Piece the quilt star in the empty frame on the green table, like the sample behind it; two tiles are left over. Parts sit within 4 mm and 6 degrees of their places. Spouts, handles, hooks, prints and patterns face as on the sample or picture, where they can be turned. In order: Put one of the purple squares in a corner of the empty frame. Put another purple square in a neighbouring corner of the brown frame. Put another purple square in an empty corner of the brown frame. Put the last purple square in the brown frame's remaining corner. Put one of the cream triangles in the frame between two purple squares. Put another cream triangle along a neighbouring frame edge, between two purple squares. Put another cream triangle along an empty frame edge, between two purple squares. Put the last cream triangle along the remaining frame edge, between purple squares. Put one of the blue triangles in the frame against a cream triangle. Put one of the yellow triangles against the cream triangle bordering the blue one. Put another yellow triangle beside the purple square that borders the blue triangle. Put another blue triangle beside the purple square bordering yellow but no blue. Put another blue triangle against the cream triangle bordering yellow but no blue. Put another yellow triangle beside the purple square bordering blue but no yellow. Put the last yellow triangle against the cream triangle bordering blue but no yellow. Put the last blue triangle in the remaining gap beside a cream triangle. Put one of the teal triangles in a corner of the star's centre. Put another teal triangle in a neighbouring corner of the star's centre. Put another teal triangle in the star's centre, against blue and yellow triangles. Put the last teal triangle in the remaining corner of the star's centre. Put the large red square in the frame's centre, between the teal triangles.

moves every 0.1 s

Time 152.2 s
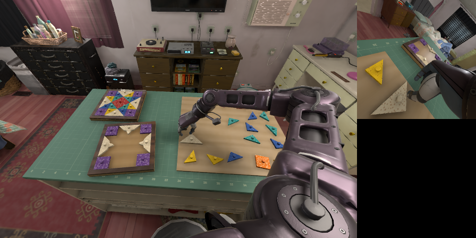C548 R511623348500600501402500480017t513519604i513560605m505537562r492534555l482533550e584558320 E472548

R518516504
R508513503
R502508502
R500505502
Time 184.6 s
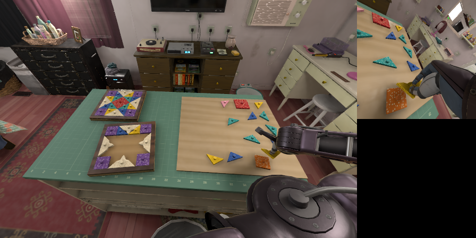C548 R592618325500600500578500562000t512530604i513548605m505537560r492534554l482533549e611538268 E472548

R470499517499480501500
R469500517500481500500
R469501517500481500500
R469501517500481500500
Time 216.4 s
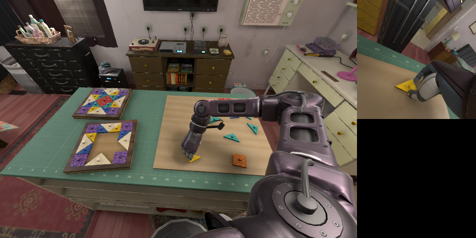C548 R516630326501600500451500413012t513522605i513557606m506536562r492534555l482533550e580562323 E472548

R500508502t500505500i500494500
R500506502t500505500i500494500
Rt500505500i501494500
Rt500505500i501494500
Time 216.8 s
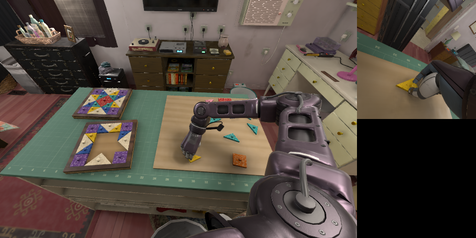C548 R516631326501600500451500413003t513527605i513550606m506536562r492534555l482533550e579563323 E472548

Rt500506500i501493500
Rt500502499i500496499
R501501502t500502499i500496498m500500499r500500499
Ri500497498l501500499
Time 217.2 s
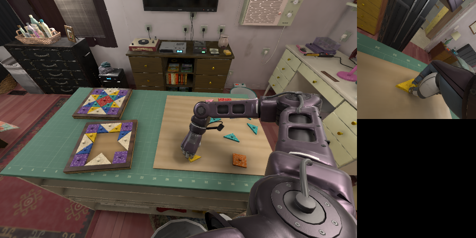C548 R516631326501600500451500413001t512528605i513546606m506536562r492534555l482533550e579563323 E472548

R501500502i500499499m500500498
R501498501i500500499r500500499
R500492501
R498485502500501501500
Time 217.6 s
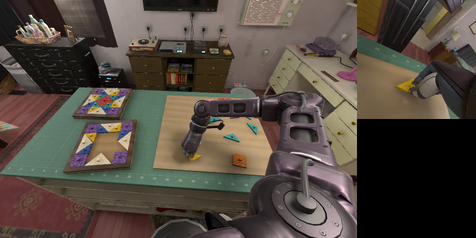C548 R516629326501600500451500413001t512527605i514545606m506536560r492534554l483533549e580562323 E472548

R491477504500506500500
R483474507500512500500
R474479510500516500500
R468487511500518500500
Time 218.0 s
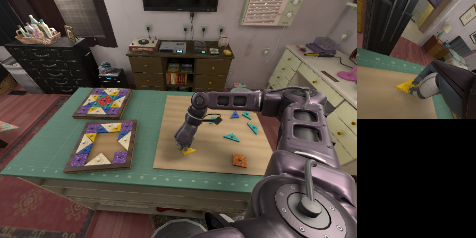C548 R507619328501600500436501423001t512527605i514545606m506536560r492534554l483533549e579560324 E472548

R465492512499520500500e486497510
R464496512500520501500e485497510
R464498511500520501500
R464500510500519500500
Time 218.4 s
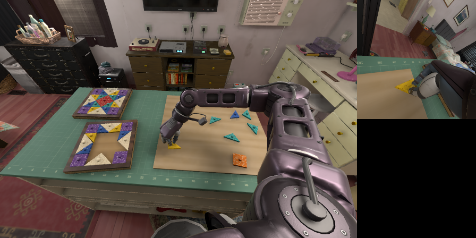C548 R492617332501600500417500445001t512527605i514545606m506536560r492534554l483533549e572559328 E472548

R463500509500520500500
R462501508500520501500
R463501507500520501500
R463501507500519501500
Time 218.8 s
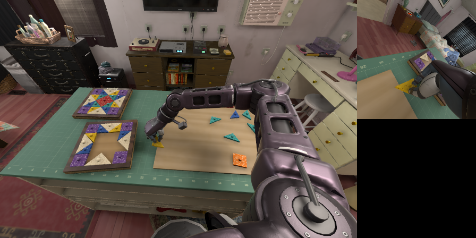C548 R476617335500600499405500470001t512527605i514545606m506536560r492534554l483533549e563560332 E472548

R462501506500520500500e472495510
R462501504501520500500
R462501502501520500500
R462501501500520501500
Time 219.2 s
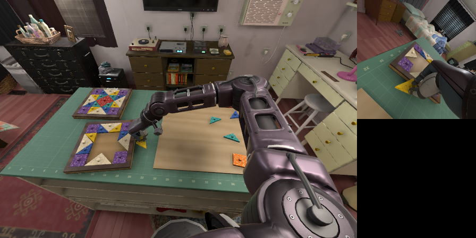C548 R462617336501600500400501494001t512527605i514545606m506536560r492534554l483533549e550559336 E472548

R462501500500520501500
R463501499500520500500
R463501497500521500500
R463501496500521501500
